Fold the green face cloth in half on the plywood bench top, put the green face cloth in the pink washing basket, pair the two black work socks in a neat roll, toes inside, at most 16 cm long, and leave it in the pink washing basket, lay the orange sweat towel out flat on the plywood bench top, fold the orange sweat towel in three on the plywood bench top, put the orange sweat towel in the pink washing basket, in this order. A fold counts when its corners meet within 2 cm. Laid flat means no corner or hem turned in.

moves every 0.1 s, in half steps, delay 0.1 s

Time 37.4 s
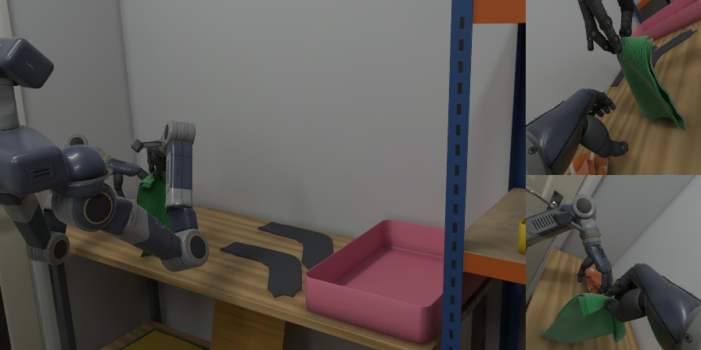C517 R416625681481591536456459580002t513535624i522552626m501552626r487547622l472588610e445651598 L397650702526597505405526485064t515493625i521414625m504414626r487414622l472411609e338671664

hold
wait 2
B504501499
B514504497
B528508494
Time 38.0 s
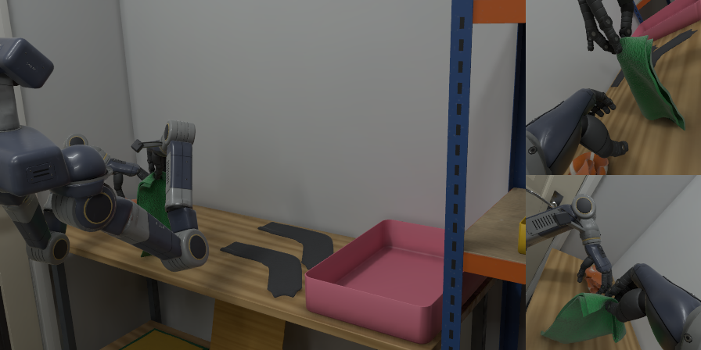C517 R417625681481591536456459580002t513535624i522552626m501552626r487547622l472588610e445651598 L398649702526597505405526485064t515493625i521414625m504414626r487414622l472411609e339671665

B538511492
R505504507 B540511491
B535510493
B524507495
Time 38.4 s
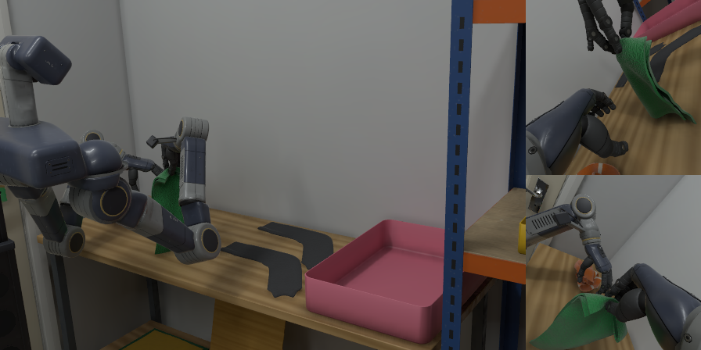C517 R427626694481591536458460581002t513535624i522552626m501552626r487547622l472588610e453651609 L408650715526597504404526487064t515493625i521414625m504414626r487414622l472411609e348671678

hold
hold
hold
hold
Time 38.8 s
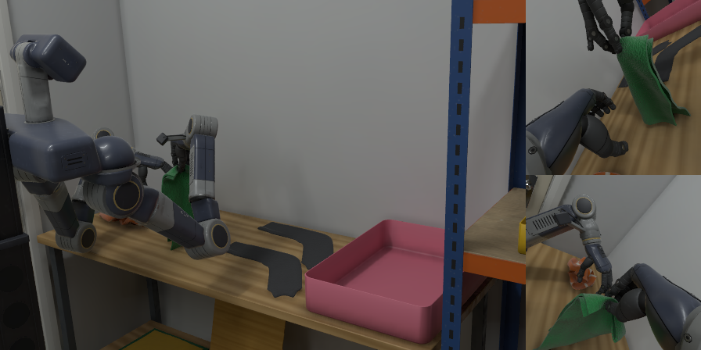C517 R430625698482591536459459582002t513535624i522552626m501552626r487547622l472588610e456651614 L412650720526597504404526488064t515493625i521414625m504414626r487414622l472411609e352671684

hold
hold
hold
hold
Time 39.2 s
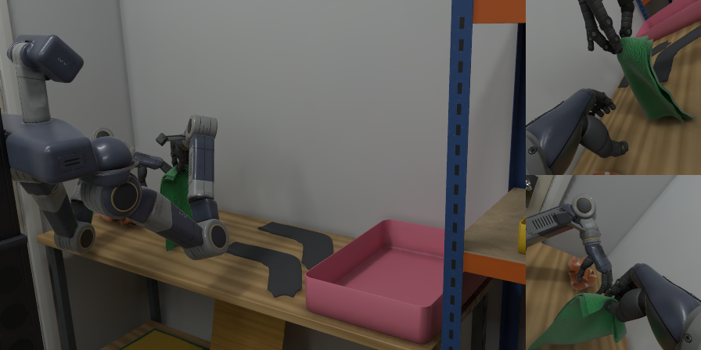C517 R431626698482591536459459582002t513535624i522552626m501552626r487547622l472588610e456651614 L412650720526597504404526488064t515493625i521414625m504414626r487414622l472411609e352671684

hold
hold
hold
hold
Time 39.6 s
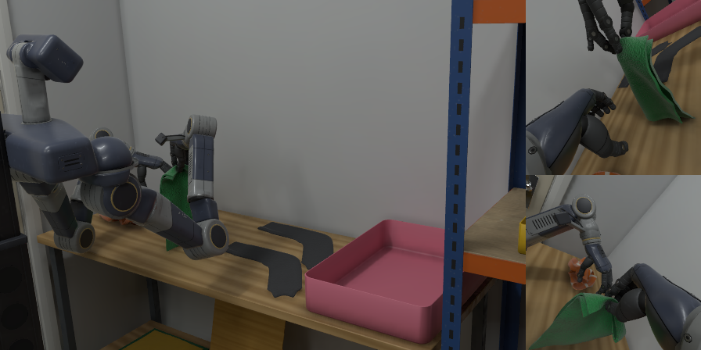C517 R430625697482591536459459582002t513535624i522552626m501552626r487547622l472588610e456651614 L412650719526597504404526488064t515493625i521414625m504414626r487414622l472411609e352671684

hold
hold
hold
hold
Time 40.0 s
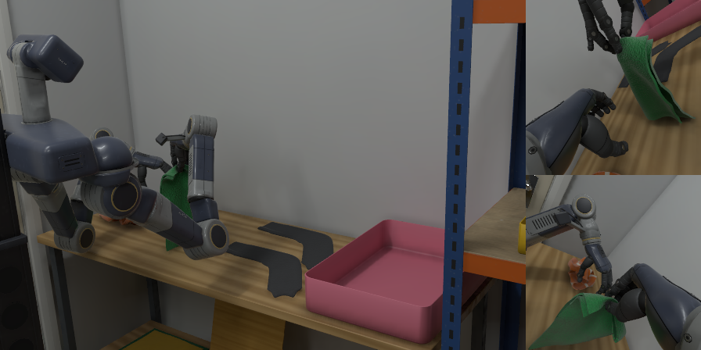C517 R430625698482591536459459582002t513535624i522552626m501552626r487547622l472588610e456651614 L412650719526597504404526488064t515493625i521414625m504414626r487414622l472411609e352671684

hold
hold
hold
hold
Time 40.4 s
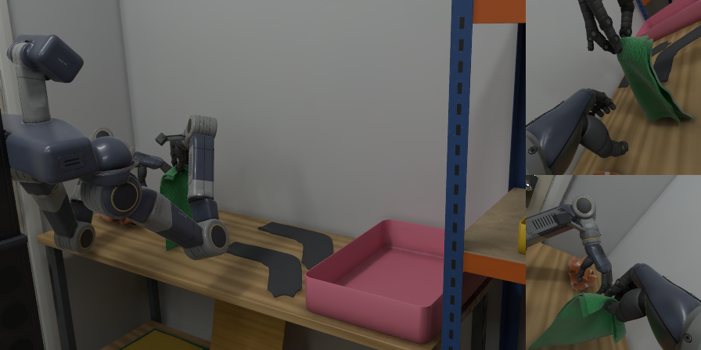C517 R430626698482591536459459582002t513535624i522552626m501552626r487547622l472588610e456651614 L412650719526597504404526488064t515493625i521414625m504414626r487414622l472411609e352671684

hold
R503498495 L506498497500498500500
R508496493500502500500 L514498496
R518494492502504501500 L519500494500496500500
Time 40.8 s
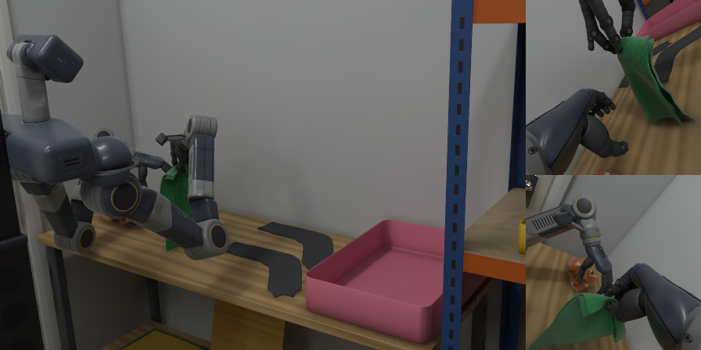C517 R431625697482591536459459582002t513535624i522552626m501552626r487547622l472588610e456651614 L413650719526597504404526487064t515493625i521414625m504414626r487414622l472411609e352671684

R527492488502508501500 L524500493500494500500
R537492482503510499500 L527498492501494503500
R548490479503512499500 L532498492501492503500
R562486475502514501500 L537500491500492500500
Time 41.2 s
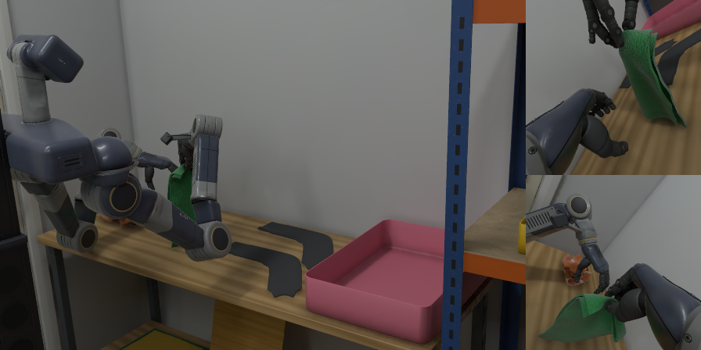C517 R438624695484591539464458583002t513535624i522552626m501552626r487547622l472588610e457652612 L418650718524597505405525483064t515493625i521414625m504414626r487414622l472411609e354671684

R572482469502518501500i496476488 L539500492500492500500
R580480467503520499500 L542500491499490502500
R588480464503522499500 L542500491499490502500
R593480464504522500500 L542500491500490500500
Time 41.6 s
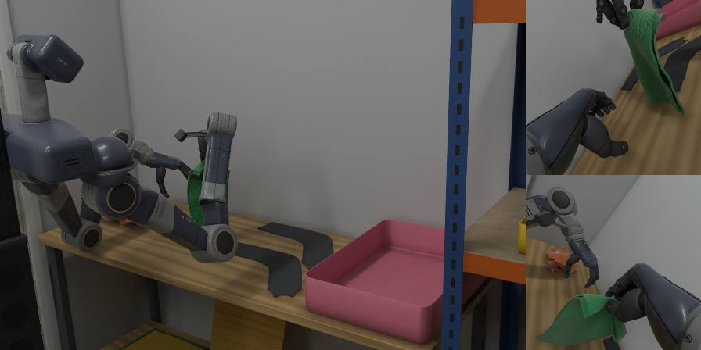C517 R454620689490590542476456587002t512535624i522552626m501552627r487547622l472588610e461652607 L427650717523597505406523476064t515493625i521414625m504414626r487414622l472411609e357670684

R594478463504524500500 L540498490500490500500
R594478463503524499500 L541498493500490500500
R594478463503524499500 L541500493501492503500
R594478463504522500500 L541502493501492503500
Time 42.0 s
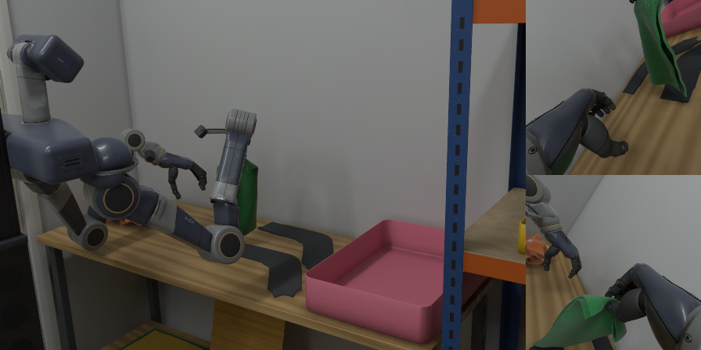C517 R476616681497589546492454588002t511535624i522552626m501553627r487547622l472588610e466650602 L436650716521597507408523469064t515493625i521414625m504414626r487414622l472411609e361669684

R594478463504522500500 L541502493500490500500
R593478464503524499500 L540504494500490500500
R591478463503524499500 L539504496500490500500
R591478463505524498500 L540506497499490502500
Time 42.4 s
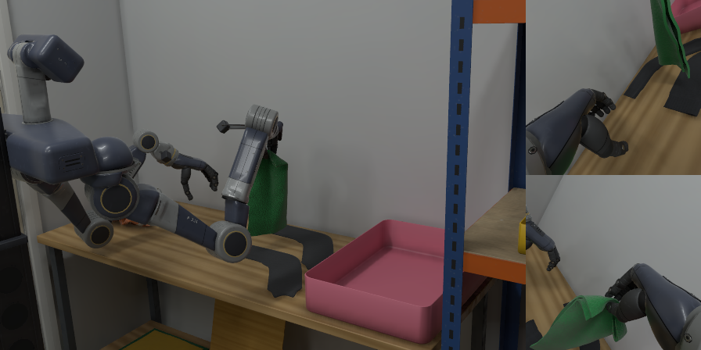C517 R497611673505587548507452587002t511535624i522551626m501553627r487548623l472588610e471646597 L446651715519598508410521463064t515493625i521414625m504414626r487414622l472411609e366667684

R593480464505524498500 L539510499498492504500
R594480463503524499500r500499499 L538510501498492504500
R592482462503522499500 L537510502498490504500
R590484461505522498500 L537512502498490504500
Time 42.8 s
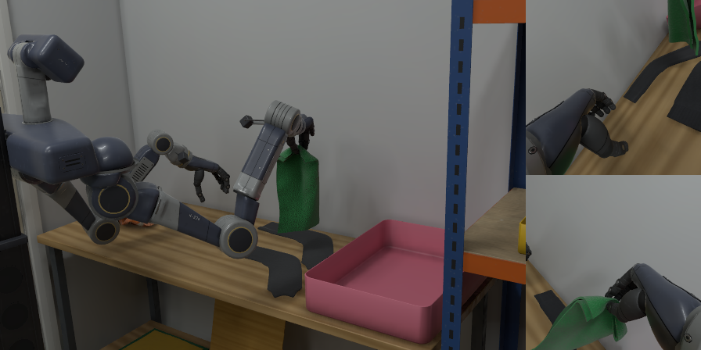C517 R518607665514586549522449583002t510535624i522551626m501553627r487548622l472588610e475642593 L455654715516598508412518456064t515493625i521414625m504414626r487414622l472411609e371664685

R589486458505520498500e518478476 L537514502498492504500
R589490455504520497500 L538514505498492504500
R590492453504518497500 L536516506496490503500
R590496453504516497500 L536514506496490503500
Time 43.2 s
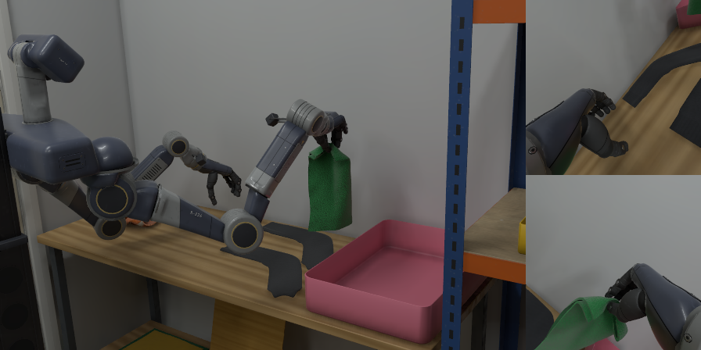C517 R539605656521584549533446577002t509535624i522551626m501553627r487548622l472588610e479637589 L463657716512599507415514450064t515493625i521414625m504414626r487414622l472411609e376661685

R581498456504516497500 L534514505498492504500
R548498471 L520508504
hold
hold
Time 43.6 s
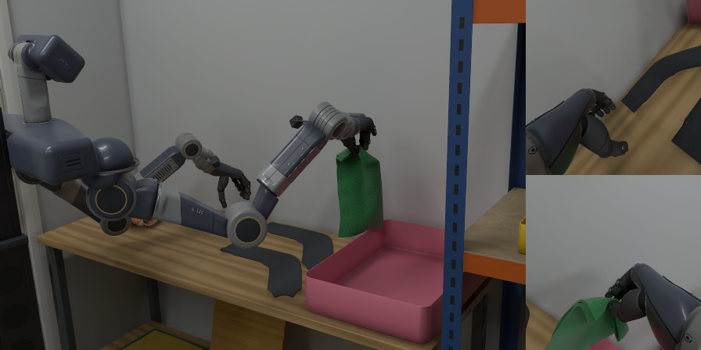C517 R554605648526583549539445573002t509535624i522551626m501554627r487548622l472588610e482632585 L470660716510599506417511446064t515493625i521414625m504414626r487414622l472411609e381657685

hold
R497498501
hold
hold
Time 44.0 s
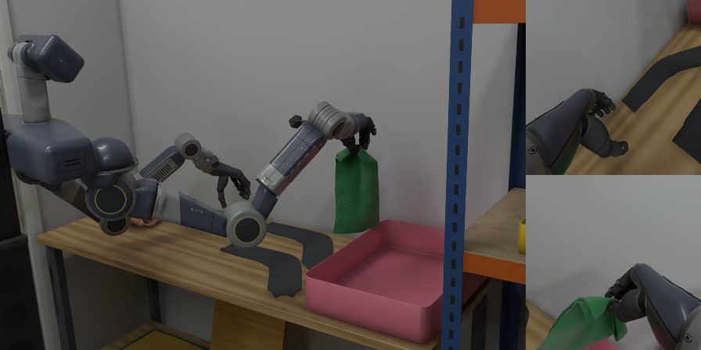C517 R553605648526583549539445573002t509535624i522551626m501554627r487548622l472588610e482632585 L469660717510599506417512446064t515493625i521414625m504414626r487414622l472411609e380658685

L496498500
hold
hold
R496498500 L497498501
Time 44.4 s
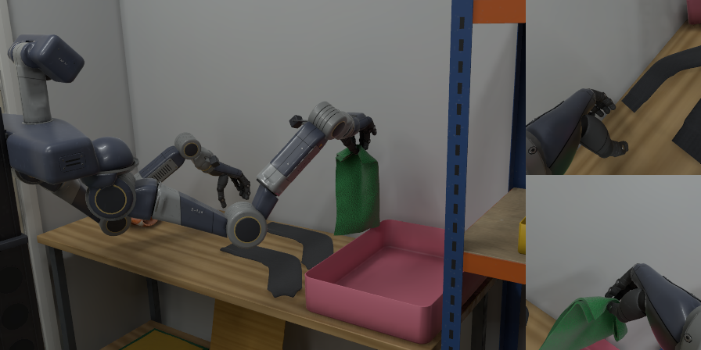C517 R553605648526583549539444573002t509535624i522551626m501554627r487548622l472588610e482632585 L469660717510599506417512446064t515493625i521414625m504414626r487414622l472411609e380658685

hold
hold
R534502480501506498500 L512506502499496502500
R570510461503512499500 L529512505496492503500
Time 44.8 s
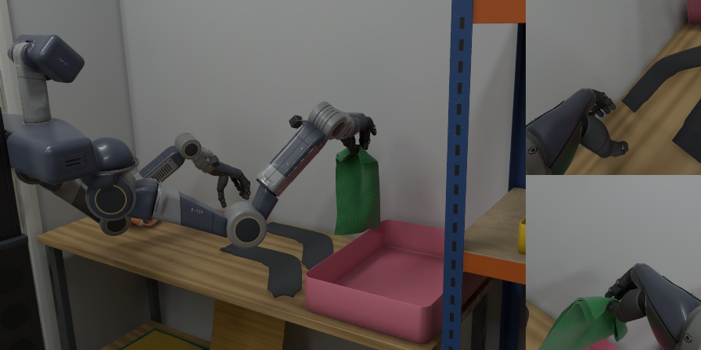C517 R554605648527583549539444573002t509535624i522551626m501554627r487548622l472588610e482632585 L469660717510599506417512446064t515493625i521414625m504414626r487414622l472411609e380658685

R581522456503514499500 L538516505496490503500
R572534464501512498500 L538516505498490504500
R559542471498510499500 L536516506498492504500
R548548479497508501500 L535514508498492504500
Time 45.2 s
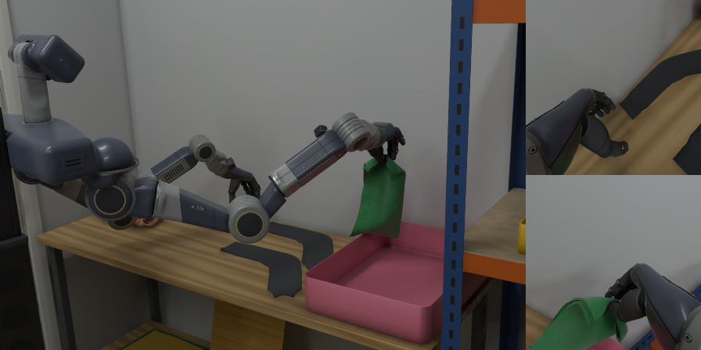C517 R572611639531583547546444569002t509535624i522551626m501554627r487547622l472588610e484627583 L478663718506600504421507440064t515493625i521414625m504414626r487414622l472411609e386653685

R536552485497506501500 L535514508498490504500
R525550491497506501500 L536514506498490504500
R515546497497504501500 L534512505496492503500
R505542498497502501500 L528512507497494501500
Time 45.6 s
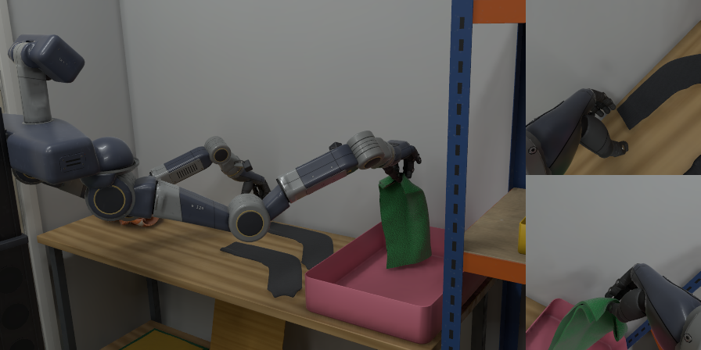C517 R580623636532584544549446568002t509535624i522550626m501554627r487547622l472588610e484626582 L486667719503600502425503434064t515493625i521414625m504414626r487414622l472411609e392646684

R489538487496500503500 L525510505499494502500
R473538469495500504500 L520508504499494502500
R461546451494500503500 L515506502499496502500
R455558441493500505500 L511504501500496500500
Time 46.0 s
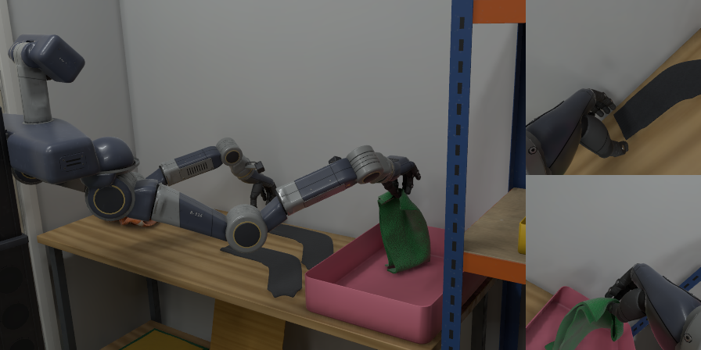C517 R577632631530586541551449569002t509535624i522550626m501554627r487547622l472588610e482632581 L492670720501600500428501431064t515493625i521414625m504414626r487414622l472411609e398639683

R453564440489500508500 L511502501500496500500
R454566443488500509500 L506504501
R454570443488500509500 L502502501
R454570443488498509500e470544467
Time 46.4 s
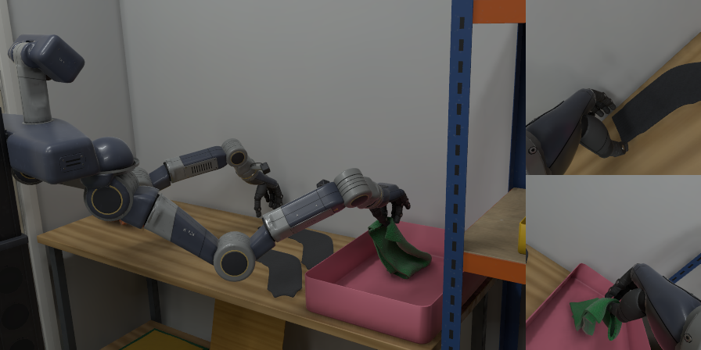C517 R567647618526590535553457573002t509535624i521550626m501554627r487547622l472588610e476646574 L494671721500600500429500429064t515493625i521414625m504414626r487414622l472411609e401635682

R456570444487498511500
R458570443484500512500
R459568446482500513500
R460566448481500514500
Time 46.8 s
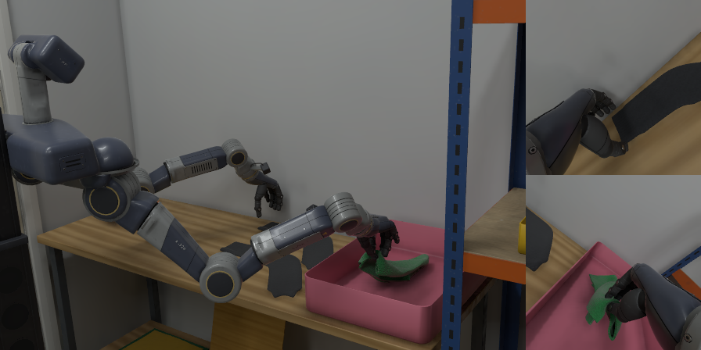C517 R558663605519595525556469577002t509535624i521550625m501553627r487547622l472588610e469655568 L495671721500600500429500429064t515493625i521414625m504414626r487414622l472411609e401635682

R465560456482500513500
R471552461483500511500
R475544470484500512500
R480538478487500511500
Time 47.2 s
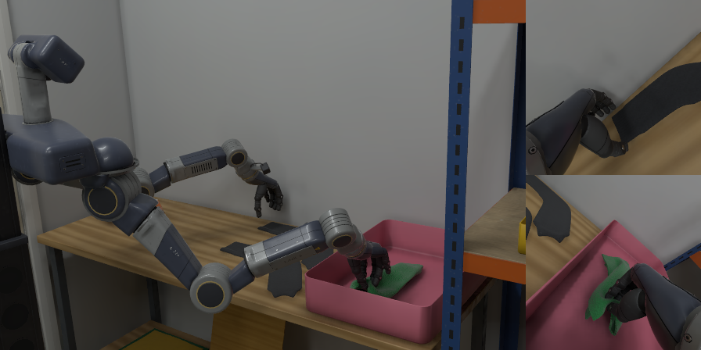C517 R551676596509599512558485580002t509534624i521549625m501553627r487547622l472588610e464660565 L495671721500600500429500429064t515493625i521414625m504414626r487414622l472411609e401635682

R487522486492500507500
hold
R498498499497500501500
R497498501
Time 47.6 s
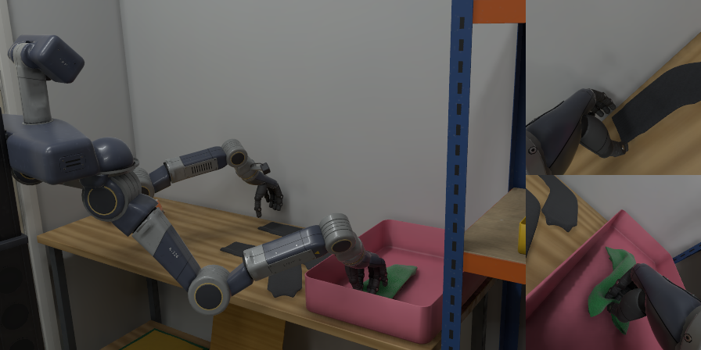C517 R549680593505600507559491580002t509534624i521549625m501553627r487547622l472588610e463661564 L494671721500600500429500429064t515493625i521414625m504414626r487414622l472411609e401635682

hold
R499498497500498500500
R510498485500490500500
R523496471500482500500
